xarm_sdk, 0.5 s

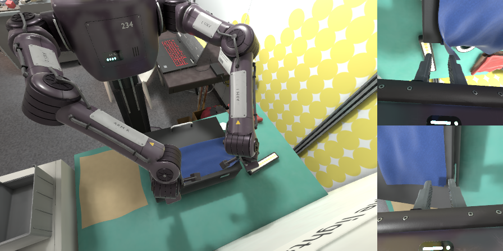R 534 6 156, -27 15 -95, 95 -8 -28, 28. L 566 328 152, -12 40 -91, -98 8 17, 28. Base. Camera 743 -65 848, -50 30 -82, 44 90 6
right.set_servo_cartesian([534.4, 5.7, 155.7, -163.3, -6.8, 83.0])
right.set_gripper_position(218)
left.set_servo_cartesian([566.3, 328.2, 152.3, 169.7, 22.3, -98.6])
left.set_gripper_position(218)
base.move(0.0, 0.0, 0.0)

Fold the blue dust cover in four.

right.set_servo_cartesian([544.4, -1.6, 182.2, -169.7, -11.0, 83.2])
left.set_servo_cartesian([574.3, 332.5, 171.8, 174.9, 16.9, -96.2])
left.set_gripper_position(241)
base.move(-0.1, 0.2, 0.0)
